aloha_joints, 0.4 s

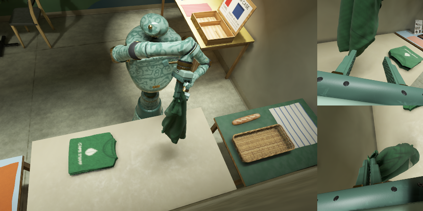R joints 136 -10 -100 36 -133 131 81, 528 -37 1608, 53 -30 -79, -84 -7 -54, 4. L joints -4 48 -38 138 6 -34 -135, 355 98 1166, 74 -63 -26, -65 -76 0, 61. Torso joints 541. Base. Camera 945 -298 2293, -47 20 -86, 27 96 8
[-0.064, 0.838, -0.664, 2.417, 0.108, -0.586, -2.360, 0.55, 2.382, -0.170, -1.754, 0.634, -2.328, 2.289, 1.422, 0.04, 0.541, 0.000, 0.000, 0.000]

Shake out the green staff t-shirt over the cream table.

[-0.066, 0.844, -0.660, 2.415, 0.107, -0.579, -2.359, 0.55, 2.382, -0.165, -1.751, 0.646, -2.330, 2.281, 1.425, 0.04, 0.541, 0.000, 0.000, 0.000]
